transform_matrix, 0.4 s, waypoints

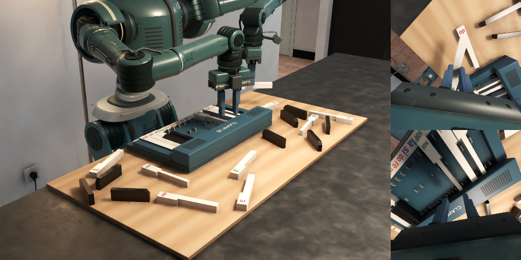R 407 -55 95, 0 0 -100, 43 90 0, 34. L 331 182 111, -1 1 -100, 64 -77 -1, 15. Base. Camera 1138 -1120 587, -57 72 -40, 78 62 -1
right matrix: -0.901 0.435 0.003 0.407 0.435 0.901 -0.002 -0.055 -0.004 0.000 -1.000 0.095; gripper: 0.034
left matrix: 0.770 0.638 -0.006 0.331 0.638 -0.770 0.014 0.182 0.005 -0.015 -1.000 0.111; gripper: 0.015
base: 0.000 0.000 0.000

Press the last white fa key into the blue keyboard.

right matrix: -0.483 0.876 -0.001 0.503 0.876 0.483 0.000 -0.144 0.001 -0.001 -1.000 0.092
left matrix: 0.973 0.232 0.003 0.334 0.232 -0.973 0.015 0.057 0.007 -0.014 -1.000 0.111; gripper: 0.000
